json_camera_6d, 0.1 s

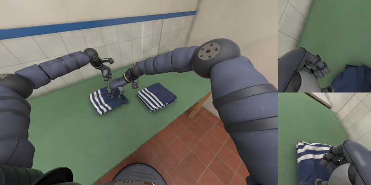R -146 20 576, -21 70 68, -97 -8 -22, 28, tips 15 25 124, 21 69 125, 4 69 125, -13 69 122, -28 71 109. L -232 -92 687, -4 83 56, -17 54 -82, 24, tips 15 -27 124, 21 -66 125, 4 -66 125, -13 -67 121, -27 -69 109. Head 7 46. Camera 521, 0 -70 -72
{"right": {"position": [-0.146, 0.020, 0.576], "rotation": [0.101, 0.712, -0.695, -0.973, -0.077, -0.220], "gripper": 0.028, "thumb": [0.015, 0.025, 0.124], "index": [0.021, 0.069, 0.125], "middle": [0.004, 0.069, 0.125], "ring": [-0.013, 0.069, 0.122], "little": [-0.028, 0.071, 0.109]}, "left": {"position": [-0.232, -0.092, 0.687], "rotation": [0.985, 0.124, -0.119, -0.168, 0.544, -0.822], "gripper": 0.024, "thumb": [0.015, -0.027, 0.124], "index": [0.021, -0.066, 0.125], "middle": [0.004, -0.066, 0.125], "ring": [-0.013, -0.067, 0.121], "little": [-0.027, -0.069, 0.109]}, "head": [0.122, 0.798]}

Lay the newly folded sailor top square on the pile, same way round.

{"right": {"position": [-0.143, 0.020, 0.576], "rotation": [-0.007, 0.716, -0.698, -0.976, -0.158, -0.152], "gripper": 0.043, "thumb": [0.015, 0.018, 0.124], "index": [0.021, 0.075, 0.125], "middle": [0.004, 0.075, 0.125], "ring": [-0.013, 0.076, 0.121], "little": [-0.028, 0.079, 0.109]}, "left": {"position": [-0.230, -0.092, 0.688], "rotation": [0.990, 0.099, -0.095, -0.134, 0.548, -0.826], "gripper": 0.043, "thumb": [0.015, -0.018, 0.124], "index": [0.021, -0.075, 0.125], "middle": [0.004, -0.076, 0.125], "ring": [-0.013, -0.076, 0.121], "little": [-0.027, -0.078, 0.109]}, "head": [0.122, 0.797]}
